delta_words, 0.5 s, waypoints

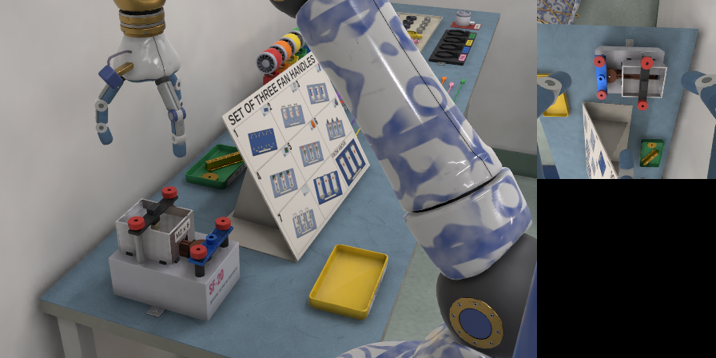R -166 398 853, 1 100 0, -63 0 77, 119, tips 0 -67 147, 58 33 147, -58 33 147. Base. Camera 714, 0 49 87, 100 0 0

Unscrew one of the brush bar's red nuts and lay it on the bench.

R right 1 away 1 tipaway 0 open 1t500500500i500500500m500500500 B538369616
